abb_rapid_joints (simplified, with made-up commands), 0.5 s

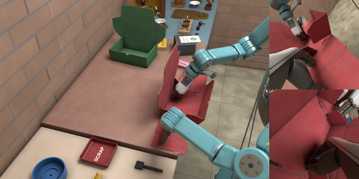R joints 31 14 -48 98 10 -75 -30, 481 -79 15, 35 -44 -83, 38 87 -31, 3, tips 17 32 125, 20 48 121, 5 53 124. L joints 33 41 -43 93 72 -54 -65, 481 186 18, 28 1 -96, -10 99 -2, 72, tips 16 -4 125, 21 -91 125, 4 -91 125. Torso joints 305. Base. Camera 327 898 849, 28 -72 -64, -95 -32 -5
T_ROB_R: MoveAbsJ [30.9,13.9,-48.4,97.6,10.5,-75.0,-30.1], v10, fine, tool0;
T_ROB_R: g_MoveTo 3.0;
T_ROB_R: Set_thumb [17.3,32.5,125.4];
T_ROB_R: Set_index [19.7,47.5,120.9];
T_ROB_R: Set_middle [4.8,53.4,123.7];
T_ROB_L: MoveAbsJ [33.2,41.0,-42.5,93.2,71.6,-54.1,-64.7], v10, fine, tool0;
T_ROB_L: g_MoveTo 72.3;
T_ROB_L: Set_thumb [15.7,-3.7,124.5];
T_ROB_L: Set_index [21.4,-91.4,125.5];
T_ROB_L: Set_middle [4.2,-90.5,125.3];
Set_torso [305.3];
Set_base [0.0,0.0,0.0];

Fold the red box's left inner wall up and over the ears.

T_ROB_R: MoveAbsJ [34.1,8.3,-50.6,88.8,6.3,-82.7,-27.6], v80, fine, tool0;
T_ROB_R: g_MoveTo 0.0;
T_ROB_R: Set_thumb [15.8,51.2,119.1];
T_ROB_R: Set_index [20.0,47.9,121.1];
T_ROB_R: Set_middle [3.9,53.8,123.3];
T_ROB_L: MoveAbsJ [33.2,40.4,-43.0,91.7,70.8,-54.0,-65.0], v20, fine, tool0;
T_ROB_L: g_MoveTo 71.3;
T_ROB_L: Set_thumb [16.3,-3.4,124.7];
T_ROB_L: Set_index [21.4,-86.9,126.5];
T_ROB_L: Set_middle [3.8,-90.3,125.2];
Set_torso [303.9];
Set_base [0.0,-0.1,0.0];
